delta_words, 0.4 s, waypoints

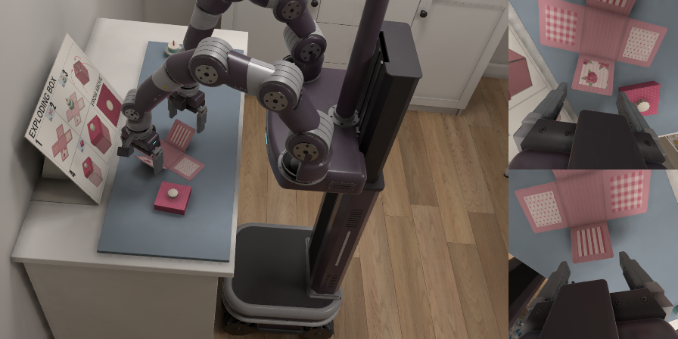R -91 1236 1236, -1 100 -1, -84 0 54, 94. L -200 1235 1066, 2 100 5, 84 0 -54, 94. Base. Camera 1315, 7 76 65, 100 -9 0

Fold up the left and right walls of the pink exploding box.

R left 11 up 21 away 22 tipaway 1 ccw 11 L right 9 up 22 near 21 tipnear 3 ccw 11 tipleft 1 B500500500
